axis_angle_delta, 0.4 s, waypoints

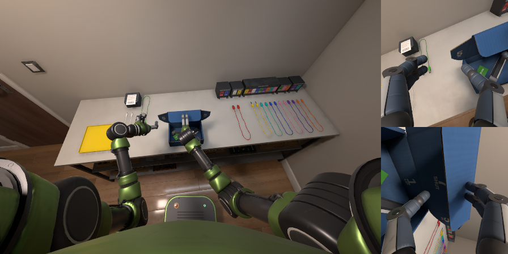R 618 37 981, 95 8 -30, 30 2 95, 68, tips 0 -38 145, 12 47 147, -12 47 147. L 570 248 1062, 82 -7 -57, -26 -93 -27, 66, tips 0 42 146, 12 -41 147, -12 -41 147. Base. Head 0 58. Camera 99 1 1739, 53 0 -85, 0 -100 0

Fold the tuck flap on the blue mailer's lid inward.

right position: 0.5 0.0 -1.3; rotation: -0.12 0.99 0.00 8.6; gripper: 5.3; thumb: 0.0 -0.1 0.0; index: 0.0 -1.5 -0.1; middle: 0.0 -1.5 -0.1
left position: 0.2 0.0 -0.1; rotation: -0.45 0.89 -0.04 0.1; gripper: 6.6; thumb: 0.0 0.0 0.0; index: 0.0 0.0 0.0; middle: 0.0 0.0 0.0
base: 0.0 0.0 0.0
head: 0.1 -0.1
